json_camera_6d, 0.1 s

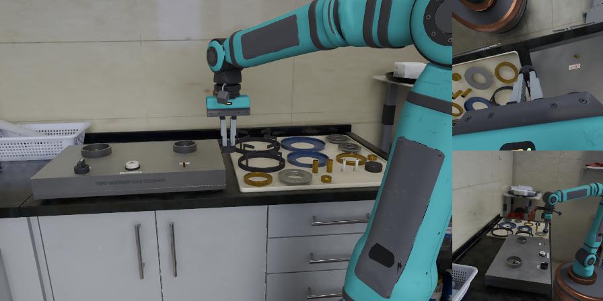R 6 -26 951, 2 95 31, -100 5 -8, 11. Camera 402, -2 -95 -30
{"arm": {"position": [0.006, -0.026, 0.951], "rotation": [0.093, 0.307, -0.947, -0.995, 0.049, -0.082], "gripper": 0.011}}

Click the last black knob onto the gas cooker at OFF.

{"arm": {"position": [-0.071, -0.017, 0.946], "rotation": [0.095, 0.305, -0.948, -0.995, 0.037, -0.088], "gripper": 0.000}}
